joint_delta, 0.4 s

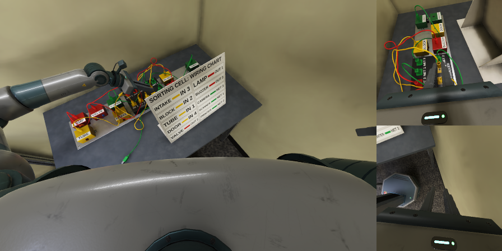R joints 106 127 -83 135 -84 97 4, 228 -582 1098, 25 2 -97, 8 -100 0, 28. L joints 62 58 -82 111 -105 39 -7, 607 189 906, 35 -57 -74, -85 -52 0, 13. Torso joints 768. Base. Head -3 66. Camera 112 -4 1469, 41 -2 -91, -5 -100 0

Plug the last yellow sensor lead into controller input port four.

L481494497479500476479487 B500500500
